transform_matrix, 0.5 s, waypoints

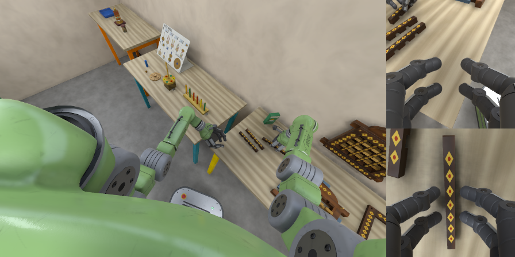R 592 -338 27, 2 3 -100, 92 -38 0, 23, tips 19 -20 146, 18 19 146, -18 19 147, -18 -20 147. L 450 -13 104, -7 -82 -57, -100 9 0, 23, tips 18 20 147, 18 -19 146, -18 -19 146, -18 19 147. Base. Camera 96 22 836, 46 17 -87, 35 -94 0
right matrix: 0.382 0.924 0.018 0.592 0.923 -0.383 0.033 -0.338 0.038 0.004 -0.999 0.027; gripper: 0.023; thumb: 0.019 -0.020 0.146; index: 0.018 0.019 0.146; middle: -0.018 0.019 0.147; ring: -0.018 -0.020 0.147
left matrix: -0.050 -0.996 -0.070 0.450 -0.569 0.086 -0.818 -0.013 0.821 -0.001 -0.571 0.104; gripper: 0.023; thumb: 0.018 0.020 0.147; index: 0.018 -0.019 0.146; middle: -0.018 -0.019 0.146; ring: -0.018 0.019 0.147
base: 0.000 0.000 0.000

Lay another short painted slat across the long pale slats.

right matrix: 0.386 0.922 0.020 0.592 0.922 -0.386 0.032 -0.338 0.037 0.006 -0.999 0.018; gripper: 0.020; thumb: 0.019 -0.018 0.146; index: 0.018 0.017 0.146; middle: -0.018 0.016 0.147; ring: -0.018 -0.017 0.147
left matrix: -0.050 -0.996 -0.070 0.450 -0.569 0.086 -0.818 -0.013 0.821 -0.001 -0.572 0.105; thumb: 0.018 0.019 0.147; index: 0.018 -0.018 0.146; middle: -0.018 -0.018 0.146
